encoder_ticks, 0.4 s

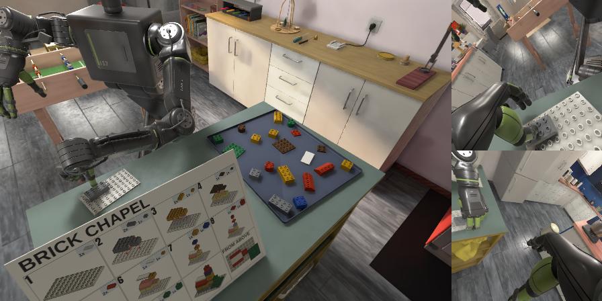R joints 109 47 -86 137 -105 92 -91, 380 -131 226, 0 0 -100, 100 0 0, 96, tips 15 -12 123, 21 106 124, 4 106 125, -13 107 122, -28 104 102. L joints 56 19 -43 72 87 -100 -75, 486 78 48, -1 -3 -100, 45 89 -3, 38, tips 15 -20 124, 24 -73 125, 6 -73 126, -10 -40 65, -21 -38 58. Torso joints 416. Base. Camera 859 588 626, -71 -16 -69, -22 98 1
3292,2584,1068,3604,855,3100,1012,96,15,-12,123,21,106,124,4,106,125,-13,107,122,-28,104,102,2688,2269,1553,2873,3034,915,1198,38,15,-20,124,24,-73,125,6,-73,126,-10,-40,65,-21,-38,58,416,0,0,2048

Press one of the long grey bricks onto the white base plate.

3291,2583,1067,3600,853,3099,1009,96,15,-12,123,21,106,124,4,106,125,-13,107,122,-28,104,102,2670,2265,1549,2854,3025,932,1170,38,15,-20,124,24,-74,125,6,-73,126,-10,-40,65,-21,-39,59,416,0,0,2048
